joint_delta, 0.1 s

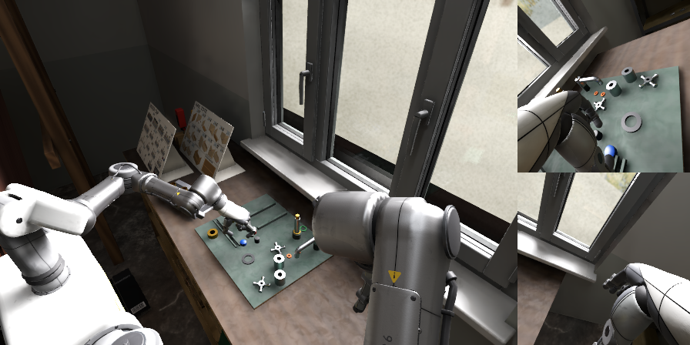R joints 86 109 -46 102 -89 98 -137, 455 -481 1224, 0 1 -100, 88 -48 0, 104, tips 9 -10 133, 25 112 135, 7 113 135, -11 113 131. L joints 58 55 -63 126 58 -59 30, 574 84 852, 0 0 -100, -60 80 0, 30, tips 14 -18 122, 16 -83 124, 7 -47 80, -11 -43 71. Torso joints 622. Base. Camera 101 -566 1690, 55 61 -57, 71 -70 -5

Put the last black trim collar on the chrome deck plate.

R500500500500501500500500 L520449485473509501469501t499500501i500501500m500500500r500500500 B500500500
